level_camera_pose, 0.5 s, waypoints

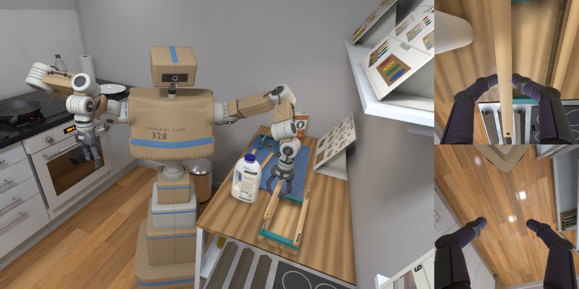R -447 580 812, 0 100 -1, 73 0 -69, 62, tips 0 -40 146, 0 39 147. L 304 695 817, -3 100 2, 90 4 -42, 15, tips 0 14 145, 0 -18 146. Base. Camera 837, 4 50 87, 100 -7 0
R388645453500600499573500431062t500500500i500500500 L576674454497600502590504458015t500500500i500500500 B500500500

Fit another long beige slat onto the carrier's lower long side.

R388645453500600500573500431062 L576676454497600502590504458000t500469482i500547467
